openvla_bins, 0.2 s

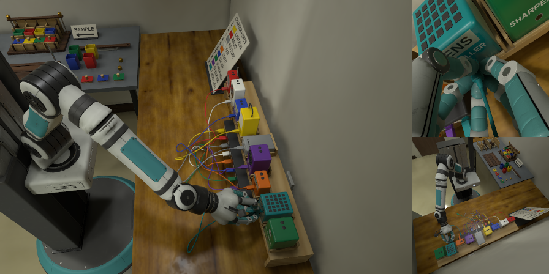R 144 231 844, 83 29 47, -55 56 62, 8, tips 0 -18 144, 12 -5 150, 6 7 147, -7 6 147, -14 -3 148. Base. Camera 906, 1 -63 -78

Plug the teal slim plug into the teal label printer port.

125 124 122 128 128 128 10 128 128 128 129 127 128 128 129 128 128 128 128 128 128 128 128 128 128
